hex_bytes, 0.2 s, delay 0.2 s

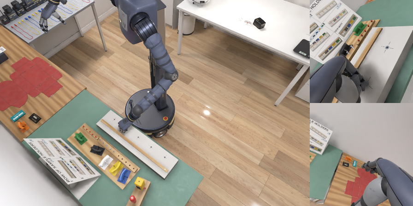R -614 820 1084, 0 100 0, -79 0 -61, 96, tips 15 -12 123, 21 106 124, 4 106 125, -13 107 122, -28 104 102. L -256 1387 699, -2 100 -2, 93 3 36, 0, tips 21 -43 80, 19 -39 121, 6 -44 74, -10 -40 66, -22 -38 60. Base. Camera 1444, -3 84 55, 100 3 0

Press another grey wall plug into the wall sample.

8008008008008008000008008008008008008008008008008008008008008008007FA7F6717800800800FFF8008008007F97DB80D800800800800800800800800800800800800
